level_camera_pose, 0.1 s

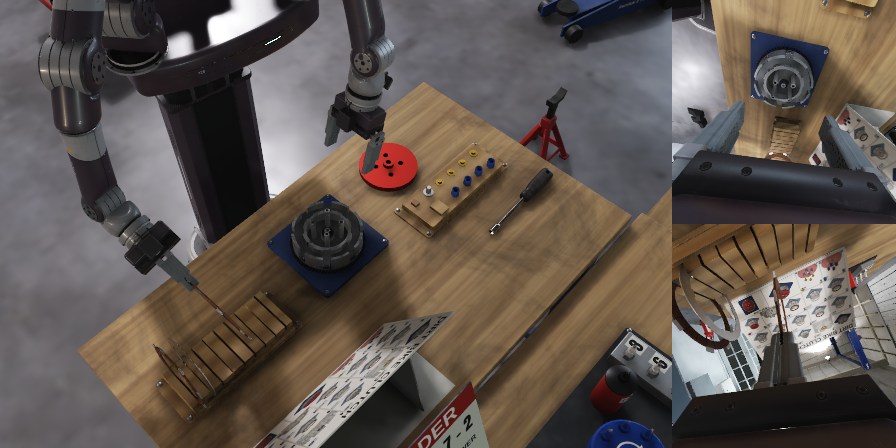R -299 1128 649, 72 43 -55, 68 -25 69, 2. L 4 1062 908, -19 96 -19, 71 0 -71, 94. Base. Camera 2173, -2 82 57, 100 2 0
R425782412572543445568475569002 L501766477481596481571500429094 B500500500

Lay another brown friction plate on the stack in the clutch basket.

R433782422579543456561453564000 L501766477481596481571501429094
